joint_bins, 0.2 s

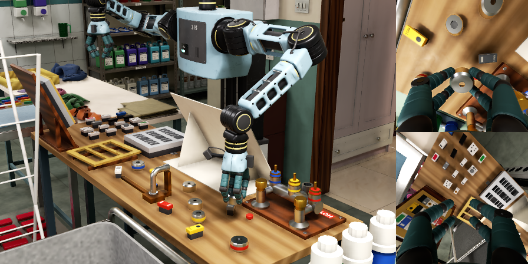R joints 141 100 -116 125 -82 114 74, 321 -399 355, 0 0 -100, -71 71 0, 27, tips 19 -22 131, 19 22 131, -19 22 131, -19 -22 131. L joints 72 104 -106 104 -94 56 -140, 286 533 87, 1 0 -100, -77 -63 0, 23, tips 19 19 130, 19 -20 130, -19 -20 130, -19 20 130. Torso joints 843. Base. Camera 1011 1592 684, -47 -83 -31, -87 50 -1

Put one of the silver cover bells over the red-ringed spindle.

128 128 127 128 127 127 128 62 128 128 128 128 128 128 128 128 128 128 128 128 136 155 129 132 135 138 128 19 128 128 128 128 128 128 128 128 128 128 128 128 129 128 128 128
